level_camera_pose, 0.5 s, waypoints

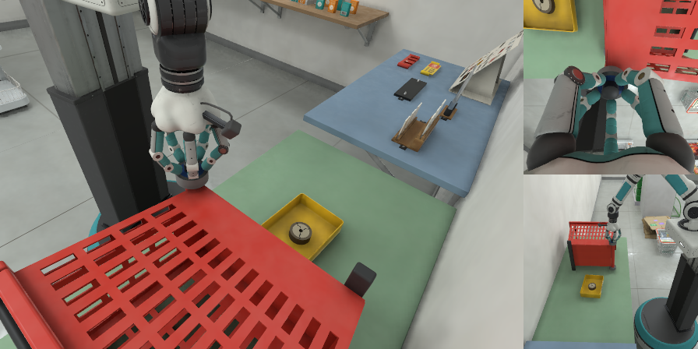R -95 350 403, 0 100 0, -100 0 6, 36, tips 0 -26 145, 24 -8 146, 17 19 146, -14 22 146, -25 -8 146. Base. Camera 658, 6 67 74, 100 -9 0
R476588351500600500400500506036t500500500i500500500m500500500r500500500l500500500 B500500500

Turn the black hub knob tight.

R476570351500600500400500508075t500481501i519494501m510517501r487515501l482494501
